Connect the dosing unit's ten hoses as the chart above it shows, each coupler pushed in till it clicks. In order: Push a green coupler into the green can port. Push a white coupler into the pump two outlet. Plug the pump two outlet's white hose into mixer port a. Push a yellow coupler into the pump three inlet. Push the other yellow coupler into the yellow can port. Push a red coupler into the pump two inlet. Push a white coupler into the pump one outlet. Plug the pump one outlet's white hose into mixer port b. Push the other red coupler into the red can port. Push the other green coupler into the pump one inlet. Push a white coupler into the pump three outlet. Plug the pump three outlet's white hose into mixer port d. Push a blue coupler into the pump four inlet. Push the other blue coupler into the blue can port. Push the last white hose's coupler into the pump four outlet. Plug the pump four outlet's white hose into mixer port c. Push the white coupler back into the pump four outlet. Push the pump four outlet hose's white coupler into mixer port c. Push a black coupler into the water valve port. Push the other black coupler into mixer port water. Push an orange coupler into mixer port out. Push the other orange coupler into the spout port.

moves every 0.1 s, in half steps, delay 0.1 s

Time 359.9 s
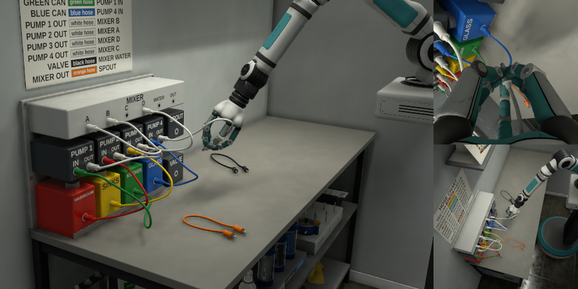C517 R500617626449585491563531429013t500489643i512496646m511511645r489512645l487496646e596484634

R498478487503498503500
R501478485503498503500
R500478487505498504500
R500478487504498506500
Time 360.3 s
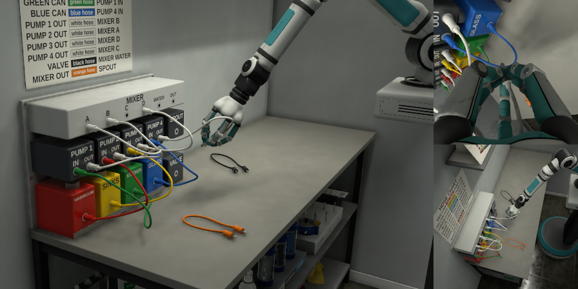C517 R500613624446584493563535431013t500489643i512496646m511511645r489512645l487496646e598481631

R498478487504498506500
R500478487
R500476487504498506500
R502480490
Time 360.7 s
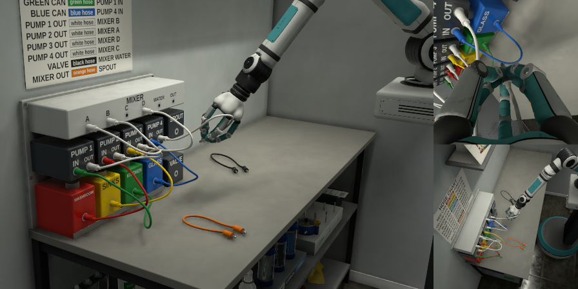C517 R499609621444582495563539433013t500489643i512496646m511511645r489512645l487496646e600479629

hold
hold
hold
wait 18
R503492499
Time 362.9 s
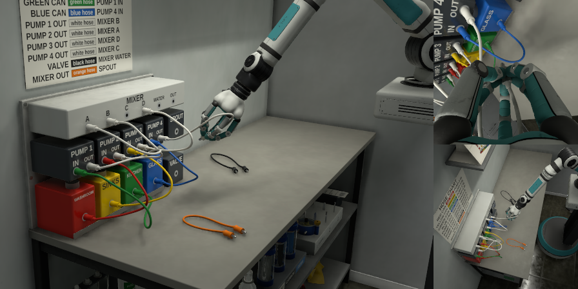C517 R498607620443582495563540433013t500489643i512496646m511511645r489512645l488496646e601479629

R495476496506498507500
R486456491513496511500
R477432481518494515500
R465416472523492519500
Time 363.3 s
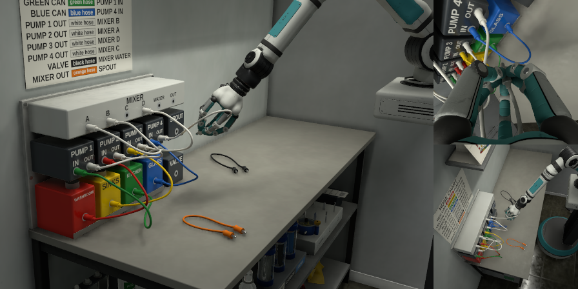C517 R495602619438579500561548437013t500489643i512496646m511511645r489512645l488496646e603477627

R447416459529492519500
R427420448531492520500
R416434439529494515500
R411438434525496513500
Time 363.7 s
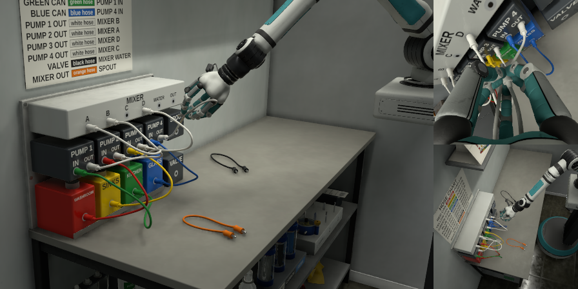C517 R481588613429570513557567453013t500490643i511495646m514509645r494516645l488499645e604477621

R409444428522496510500
R409450428519498507500
R420480434516498502500t500509494r497470486l526501482
R440538461515500493500
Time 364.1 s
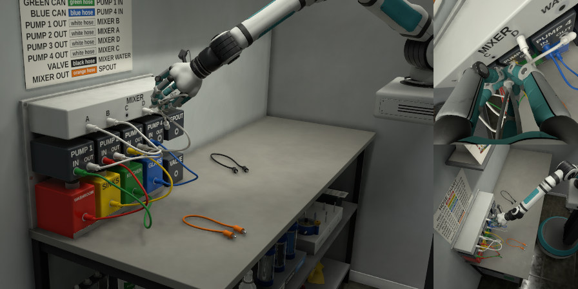C517 R460578598427563524555576466013t500492641i509494645m514504643r506519642l489500645e595490612

R456548480510500491500l526504481
R474536490505500493500
R491516497
hold
